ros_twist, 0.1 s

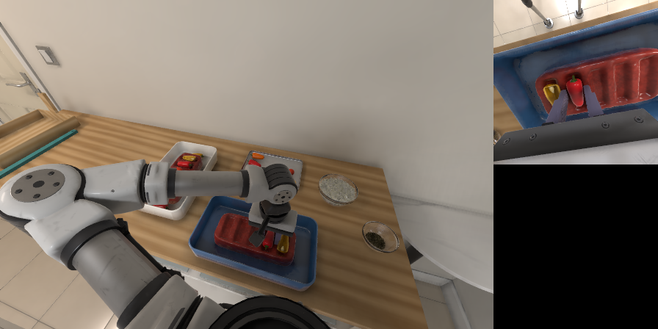R 523 33 35, -1 0 -100, 3 100 0, 31. Base. Head 16 43. Camera 250 22 561, 71 20 -68, 27 -96 0

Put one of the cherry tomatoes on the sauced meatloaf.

twist: {linear: {x: 0.000, y: 0.000, z: 0.055}, angular: {x: 0.00, y: 0.00, z: 0.00}}
gripper: {position: 0.031}
cmd_vel: {linear: {x: 0.000, y: 0.000}, angular: {z: 0.00}}
head: {pan: 0.00, tilt: 0.00}
